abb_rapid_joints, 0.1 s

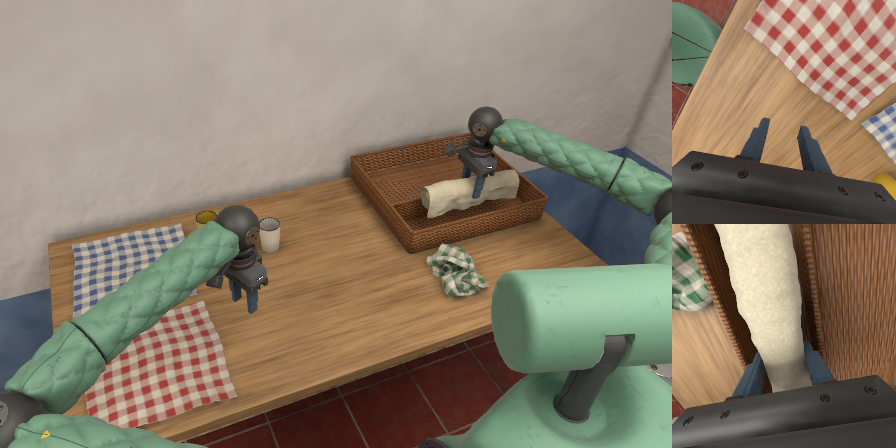R joints 90 65 -85 93 -90 95 -56, 798 -525 119, 0 0 -100, 99 -11 0, 48. L joints 91 52 -86 118 93 -94 -4, 679 209 124, 0 0 -100, 94 34 0, 40. Torso joints 536. Base. Camera -130 466 1019, 67 -40 -63, -48 -87 4
T_ROB_R: MoveAbsJ [90.2,65.4,-84.9,92.7,-90.0,95.0,-56.4], vmax, fine, tool0;
T_ROB_R: g_MoveTo 48.1;
T_ROB_L: MoveAbsJ [91.4,52.4,-85.7,117.8,92.8,-94.1,-4.4], vmax, fine, tool0;
T_ROB_L: g_MoveTo 40.2;
Set_torso [536.1];
Set_base [0.0,0.0,0.0];

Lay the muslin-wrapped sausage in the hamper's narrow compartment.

T_ROB_R: MoveAbsJ [89.8,65.3,-84.9,92.6,-90.2,94.6,-56.5], vmax, fine, tool0;
T_ROB_R: g_MoveTo 45.4;
